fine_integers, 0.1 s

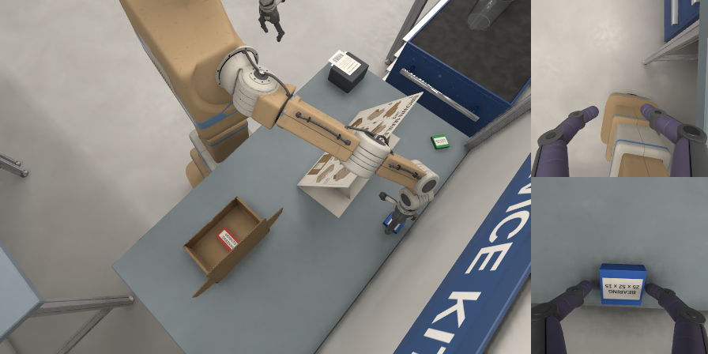R 303 -719 22, 4 -17 -99, 97 24 0, 70, tips 0 -44 146, 0 42 147. L 373 154 121, 17 4 -98, 22 -98 0, 54, tips 0 36 146, 0 -35 146. Base. Camera -188 -656 1049, 19 30 -93, 83 -55 -1
30285,-71900,2184,18522,23646,-1648,6952,0,-4415,14602,0,4197,14680,37285,15355,12050,-30886,-3427,-2735,5408,0,3554,14579,0,-3514,14639,0,0,0

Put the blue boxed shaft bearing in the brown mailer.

30366,-71988,1748,18491,23623,-1649,6092,0,-4013,14601,0,3753,14679,37291,15341,12043,-30890,-3431,-2728,5504,0,3571,14583,0,-3538,14646,0,0,0
